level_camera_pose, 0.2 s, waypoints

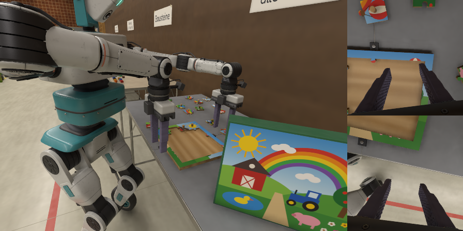R -38 330 505, 0 100 0, 49 0 -87, 58. L 236 356 696, 0 100 0, 60 0 -80, 58. Base. Camera 458, 2 40 92, 100 -4 0
R490582376500600500549500413058 L559589424500600500560500420058 B500500500

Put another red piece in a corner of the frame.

L566593437500600500560500420059
